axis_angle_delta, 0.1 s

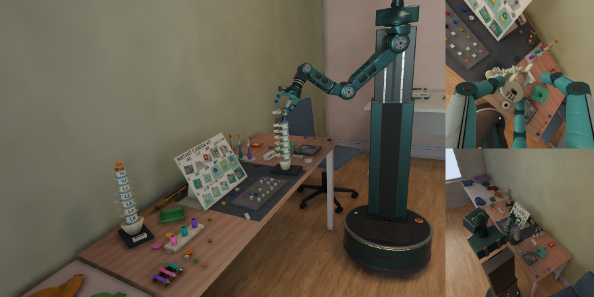R 351 -545 374, -7 -54 -84, -97 -17 20, 56, tips 0 -38 152, 43 25 152, -19 11 154. Base. Camera 2145 -4 841, -83 -44 -33, -43 90 -12

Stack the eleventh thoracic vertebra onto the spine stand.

position: 0.0 0.0 -1.2; rotation: -0.88 0.47 0.01 0.8; gripper: 4.2; thumb: 0.0 1.3 -0.3; index: 0.0 0.1 0.0; middle: 1.4 -0.8 -0.7
base: 0.0 0.0 0.0
